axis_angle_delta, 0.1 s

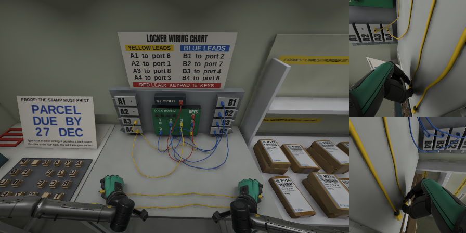R 339 -329 12, 1 -77 -64, 100 -4 6, 2, tips 13 34 124, 16 58 126, 7 44 72, -10 40 64, -21 39 58. L 358 286 12, 6 77 -64, -100 4 -6, 2, tips 14 -33 124, 16 -57 126, 7 -43 72, -10 -40 64, -21 -39 58. Base. Head 0 36. Camera 111 0 609, 78 0 -63, 0 -100 0

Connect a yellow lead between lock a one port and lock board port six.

right position: -0.1 0.0 -0.1; rotation: 0.36 0.93 0.10 0.2; gripper: 0.0; thumb: 0.2 0.7 -0.2; index: 0.1 -0.8 -0.2; middle: 0.0 0.0 -0.2; ring: 0.0 0.0 -0.2; little: 0.0 0.0 -0.1
left position: 0.0 0.0 -0.1; rotation: -0.37 0.92 0.10 0.2; gripper: 0.0; thumb: 0.2 -0.7 -0.1; index: 0.1 0.9 -0.1; middle: 0.0 0.0 -0.3; ring: 0.0 0.0 -0.2; little: 0.1 0.0 -0.1
base: 0.0 0.0 0.0
head: 0.1 0.0
